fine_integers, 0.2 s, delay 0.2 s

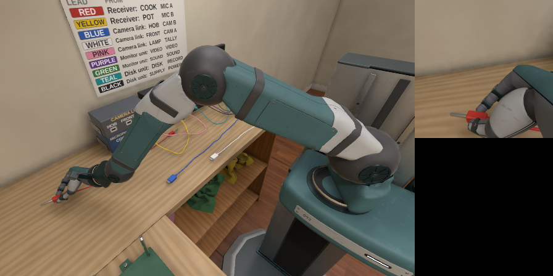R 508 -609 42, 79 -19 -59, -23 -97 0, 2, tips 16 34 124, 16 59 125, 6 44 67. Base. Camera 479 -41 540, -59 -52 -62, -66 75 0
50772,-60863,4193,26911,-3167,13670,247,1567,3420,12425,1567,5916,12526,626,4419,6664,0,0,0

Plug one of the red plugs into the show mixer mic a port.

59857,-57553,4872,27512,-1585,13929,0,1648,3929,12273,1625,5430,12375,621,4410,6638,-4,-1,-1
